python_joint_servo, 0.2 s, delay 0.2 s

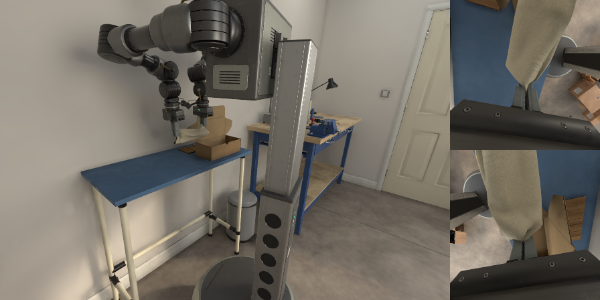R joints 93 19 -119 127 -69 -13 118, 373 -176 178, -1 -7 -100, 97 -23 1, 2. L joints 87 3 -108 104 -67 -6 86, 416 1 178, -3 -10 -100, -97 24 0, 3. Torso joints 925. Base. Camera -257 770 431, 44 -84 -31, -88 -47 3
right.servo_j([1.616, 0.332, -2.074, 2.214, -1.209, -0.226, 2.067])
right.gripper.move(0.002)
left.servo_j([1.527, 0.053, -1.887, 1.814, -1.170, -0.109, 1.502])
left.gripper.move(0.003)
torso.move(0.925)
base.move(0.000, 0.000, 0.000)

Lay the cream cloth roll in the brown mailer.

right.servo_j([1.624, 0.354, -2.080, 2.243, -1.212, -0.231, 2.071])
right.gripper.move(0.000)
left.servo_j([1.533, 0.031, -1.885, 1.814, -1.169, -0.106, 1.524])
left.gripper.move(0.000)
torso.move(0.923)
